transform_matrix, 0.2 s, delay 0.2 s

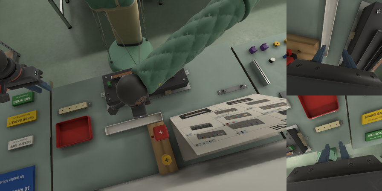R 750 -203 177, 0 0 -100, 19 -98 0, 30. L 826 182 100, 0 0 -100, -97 -23 0, 54. Camera 975 241 665, -34 -7 -94, 1 100 -8
right matrix: 0.982 0.191 0.000 0.750 0.191 -0.982 -0.002 -0.203 -0.001 0.002 -1.000 0.177; gripper: 0.030
left matrix: 0.230 -0.973 -0.003 0.826 -0.973 -0.230 -0.001 0.182 0.000 0.003 -1.000 0.100; gripper: 0.054

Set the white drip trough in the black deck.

right matrix: 0.981 0.193 -0.001 0.752 0.193 -0.981 -0.002 -0.203 -0.002 0.002 -1.000 0.176
left matrix: 0.231 -0.973 -0.002 0.873 -0.973 -0.231 0.000 0.144 0.000 0.002 -1.000 0.042
